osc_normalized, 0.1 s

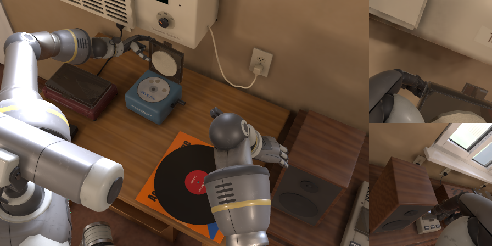R 601 7 463, 0 0 -100, 100 0 0, 81, tips 13 -10 103, 18 89 104, 3 90 105, -11 90 102, -24 88 86. L 506 664 198, 77 -46 -43, -51 -86 0, 70, tips 13 2 104, 20 -81 105, 6 -80 105, -8 -34 55, -18 -33 50. Camera 290 -384 1277, 18 54 -82, 96 -29 2

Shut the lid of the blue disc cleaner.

[0.000, -0.001, 0.000, 0.000, 0.000, 0.000, -1.00, 0.000, 0.000, 0.000, 0.000, 0.000, 0.000, 0.000, 0.000, 0.000, 0.000, 0.000, 0.000, 0.000, 0.000, 0.000, -0.023, -0.048, 0.008, 0.036, 0.052, -0.035, -0.73, 0.000, 0.000, 0.000, 0.000, 0.000, 0.000, 0.000, 0.000, 0.000, 0.000, 0.000, 0.000, 0.000, 0.000, 0.000]
